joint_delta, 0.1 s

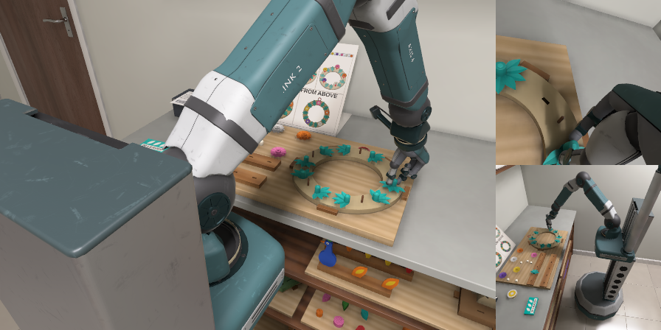R joints 20 43 102 13 23, 598 -170 58, -10 29 -95, 74 -61 -27, 6, tips 15 32 125, 16 60 126, 7 44 66. Torso joints 642. Base. Camera -195 -259 595, 69 46 -56, 54 -84 -3

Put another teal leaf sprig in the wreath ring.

R501501499500499511t500491499i499509499m500500502 B500500500
